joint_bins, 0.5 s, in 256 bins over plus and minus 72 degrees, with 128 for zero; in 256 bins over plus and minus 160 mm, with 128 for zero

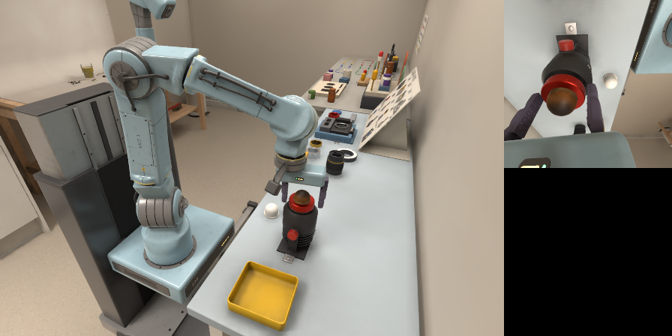R joints 64 7 78 111 -30 80 -107, 421 50 135, 0 0 -100, -98 -19 0, 72. Torso joints 302. Camera 567 -453 538, -36 77 -53, 90 43 0

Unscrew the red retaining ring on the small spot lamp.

100 131 109 124 126 129 222 255 128
